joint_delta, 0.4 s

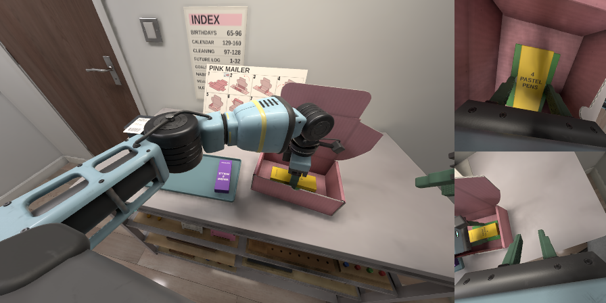R joints 147 67 -98 121 -94 80 -120, 512 -304 179, 45 5 -89, -6 -100 -8, 33. L joints 119 -4 -89 58 89 -85 -31, 581 -75 32, 2 -8 -100, -100 5 -3, 64. Torso joints 341. Base. Camera 215 27 428, 70 24 -67, 33 -95 0

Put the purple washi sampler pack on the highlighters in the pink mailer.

R500498500499500501501500 L580586547580558414469497 B500500500
